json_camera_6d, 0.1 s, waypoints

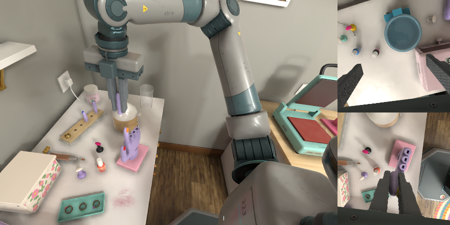R -148 -17 464, -13 73 67, 98 21 -4, 15. L -376 361 21, -12 73 67, 20 -64 74, 128. Base. Camera 593, 12 -73 -67
{"right": {"position": [-0.148, -0.017, 0.464], "rotation": [0.172, -0.649, 0.741, 0.977, 0.210, -0.043], "gripper": 0.015}, "left": {"position": [-0.376, 0.361, 0.021], "rotation": [-0.974, -0.218, 0.069, 0.196, -0.644, 0.739], "gripper": 0.128}, "base": [0.000, 0.000, 0.000]}

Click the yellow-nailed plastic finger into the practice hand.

{"right": {"position": [-0.120, -0.007, 0.457], "rotation": [0.322, -0.607, 0.727, 0.939, 0.302, -0.164], "gripper": 0.000}, "left": {"position": [-0.377, 0.361, 0.021], "rotation": [-0.973, -0.219, 0.068, 0.196, -0.643, 0.740], "gripper": 0.128}, "base": [0.000, 0.000, 0.000]}
